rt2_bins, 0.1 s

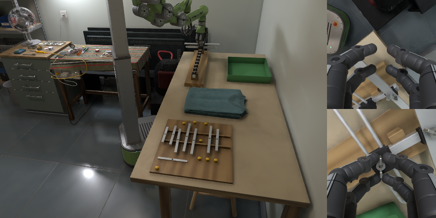R 561 125 132, 0 0 -100, 84 55 0, 4, tips 18 -10 147, 18 9 146, -18 8 146, -18 -9 146. L 510 341 161, 0 0 -100, 92 40 0, 14, tips 18 15 146, 18 -15 147, -18 -16 147, -18 15 147. Base. Camera -251 -1776 827, 20 82 -54, 96 -26 -4

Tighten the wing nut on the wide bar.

0 128 128 128 128 128 128 238 128 128 128 128 128 128 128 128 128 128 128 128 128 128 128 128 128 128 226 128 128 128 128 128 128 128 128 128 128 128 128 128 128 128
